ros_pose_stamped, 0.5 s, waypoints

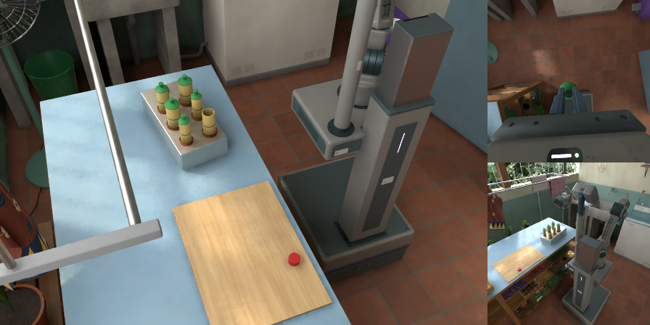R 533 29 1069, 20 1 -98, 0 -100 -1, 14. Base. Camera -1043 845 1896, 63 -23 -74, -34 -94 0
pose: {position: {x: 0.5332, y: 0.0291, z: 1.0695}, orientation: {x: -0.995, y: 0.002, z: -0.101, w: 0.005}}
gripper: {position: 0.0144}
base: {forward: 0.0000, left: 0.0000, turn_left: 0.000}

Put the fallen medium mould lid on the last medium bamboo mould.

pose: {position: {x: 0.5331, y: 0.0292, z: 1.0695}, orientation: {x: -0.995, y: 0.002, z: -0.101, w: 0.005}}
gripper: {position: 0.0004}
base: {forward: 0.0038, left: 0.0002, turn_left: 0.096}
